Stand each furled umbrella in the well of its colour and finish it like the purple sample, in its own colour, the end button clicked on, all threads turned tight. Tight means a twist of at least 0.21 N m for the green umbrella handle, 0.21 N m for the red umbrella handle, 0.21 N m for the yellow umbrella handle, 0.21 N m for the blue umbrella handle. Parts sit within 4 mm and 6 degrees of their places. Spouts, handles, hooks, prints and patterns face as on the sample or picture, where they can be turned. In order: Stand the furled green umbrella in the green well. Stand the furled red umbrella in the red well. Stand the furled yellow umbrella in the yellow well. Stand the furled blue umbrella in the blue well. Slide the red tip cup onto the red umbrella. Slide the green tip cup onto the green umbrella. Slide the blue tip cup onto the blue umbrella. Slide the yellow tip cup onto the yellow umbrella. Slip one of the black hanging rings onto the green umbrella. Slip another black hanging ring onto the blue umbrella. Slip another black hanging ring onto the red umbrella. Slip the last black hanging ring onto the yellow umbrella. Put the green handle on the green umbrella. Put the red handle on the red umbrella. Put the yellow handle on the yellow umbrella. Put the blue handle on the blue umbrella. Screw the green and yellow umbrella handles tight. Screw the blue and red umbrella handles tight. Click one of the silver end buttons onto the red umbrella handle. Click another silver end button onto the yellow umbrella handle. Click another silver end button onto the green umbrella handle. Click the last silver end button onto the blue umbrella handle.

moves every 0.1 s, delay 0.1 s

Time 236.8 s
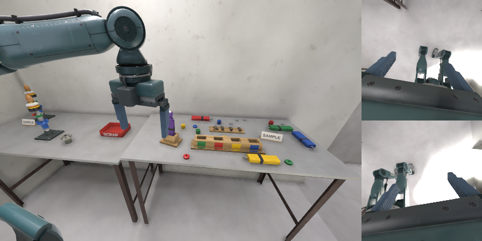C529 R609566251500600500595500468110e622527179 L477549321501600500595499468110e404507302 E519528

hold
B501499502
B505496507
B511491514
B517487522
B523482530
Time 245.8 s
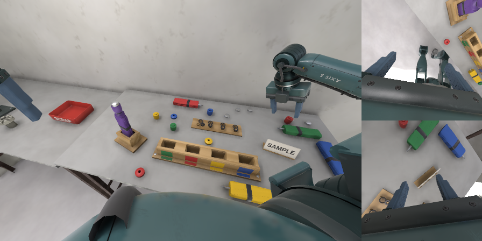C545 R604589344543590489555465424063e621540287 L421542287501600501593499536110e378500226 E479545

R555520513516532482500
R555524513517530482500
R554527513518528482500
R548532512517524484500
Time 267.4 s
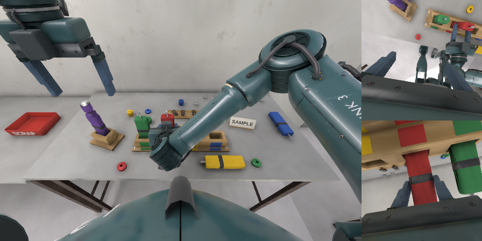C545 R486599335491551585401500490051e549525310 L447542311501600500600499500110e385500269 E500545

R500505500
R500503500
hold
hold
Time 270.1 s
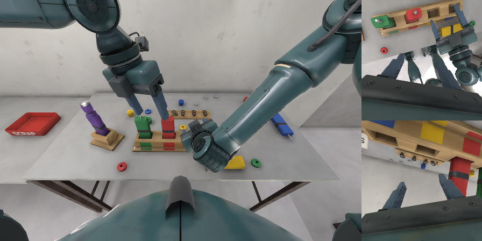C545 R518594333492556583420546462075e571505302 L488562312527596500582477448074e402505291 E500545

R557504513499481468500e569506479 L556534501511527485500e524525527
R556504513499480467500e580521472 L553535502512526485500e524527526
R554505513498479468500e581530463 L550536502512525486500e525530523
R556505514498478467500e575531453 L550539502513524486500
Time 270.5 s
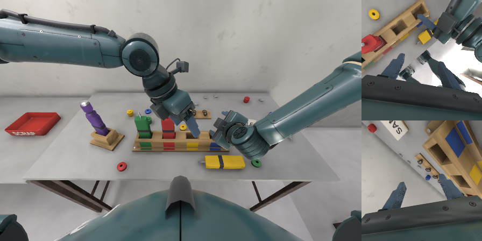C545 R538595337494559581454570445075e593508294 L508574312543590500556473422074e410513299 E500545

R554506513498477468500e562535449 L545541501514522487500
R550506511499478470500e549532451 L538541501514519488500
R548505511499479472500e535524456 L534542501513517489500
R548505512499479471500e526519460 L529545502513515490500
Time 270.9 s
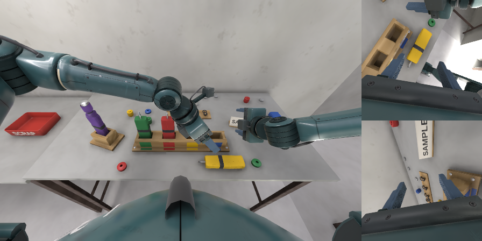C545 R559597342494562578507578438075e620521274 L527590312559581499524482405074e421527308 E500545

R552506513498477469500e521519462 L524549502513514491500
R556508514497475468500e517518465 L516543501510511493500
R557508514497475469500e512515471 L508530501507507495500
R556509513498475470500e508513478 L502518502504503498500
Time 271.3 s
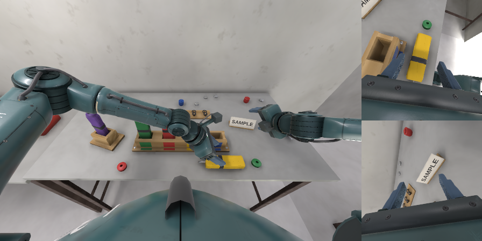C545 R581600348496565576557564448075e629529258 L537608311569572499502496400074e429541311 E500545

R556510514498476471500e505508485 L500510501502501499500
R556511514498477473500e502505494 L500505501
R555513514497478475500e500504501
R551515513497480478500e498500508
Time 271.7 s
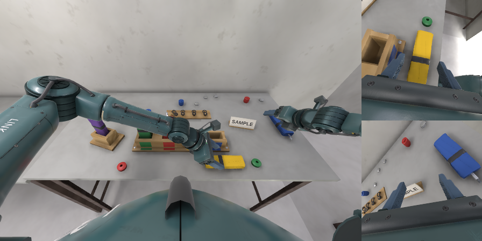C545 R604604354497568573591532473075e632533252 L538613312571571499500500400074e429545310 E500545

R549518512498482480500e496499513
R537517509499487485500e497503512
R524514506499491490500e498506508
R510510503499495494500e499506505
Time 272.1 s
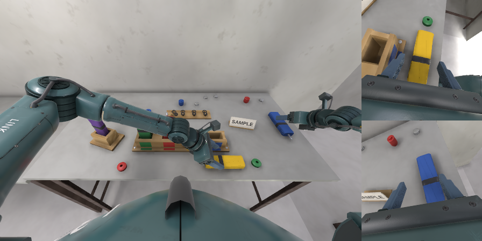C545 R625612359499570571600504498075e631534256 L538613312571571500500500400074e429545310 E500545

R504507501
hold
R500501500 L500500500
hold
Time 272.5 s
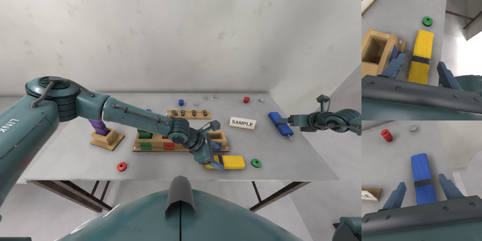C545 R627614360499571571600501501075e630535257 L538614312571571500500500400074e429545310 E500545

hold
L500501500
L501505500
L502511499500501499500
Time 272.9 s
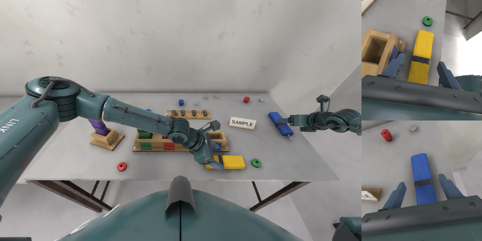C545 R627614360499571571600501501075e630535257 L538614312571571500500500400074e429545310 E500545

L503518499
L502521500
L501517500
L500511500500500500460
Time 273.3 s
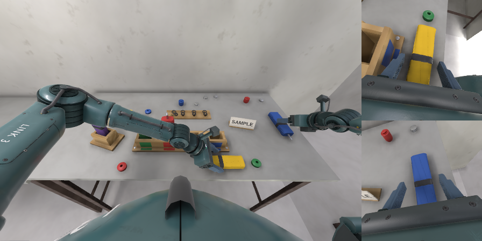C545 R627614360499571571600501501075e630535257 L539621312571570499499500400074e431550310 E500545

L500506500500500500460
L500502500500500500460
L500500501500500500460
L500500500500500500460
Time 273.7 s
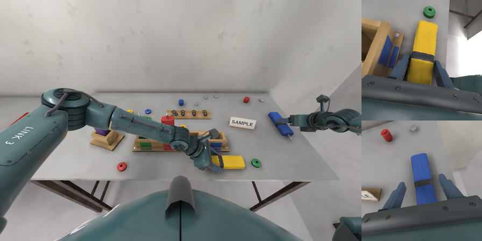C545 R627614360499571571600501501075e630535257 L539623312571570499499500400050e431552310 E500545

L500500500500500500490
L500499500500500500490
L500493500500500500490
L500485501502500501500
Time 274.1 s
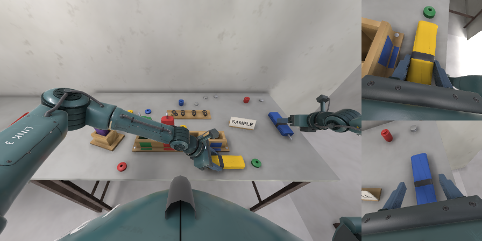C545 R627614360499571571600501501075e630535257 L539623312571570499499500400050e431552310 E500545

L498474503511505505500
L495466505521511510500
L492460509531517516500
L487461513536521521500e520435498
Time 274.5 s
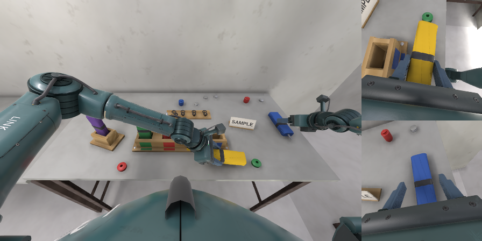C545 R627614360499571571600501501075e630535257 L537612313564576507488519403050e432543311 E500545

L484463516538524525500e525431492
L481466519537526528500e528433485
L479469520535526531500
L478469522532526533500
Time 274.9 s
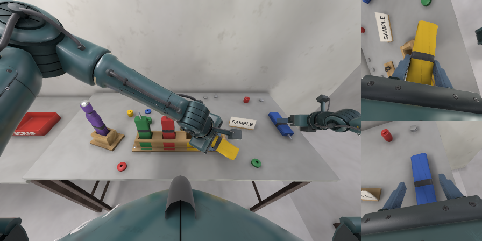C545 R627614360499571571600501501075e630535257 L530597320541585533444552435050e441516308 E500545

L477469523530526536500
L475470525527524538500
L473472526523522537500
L473476527519519534500
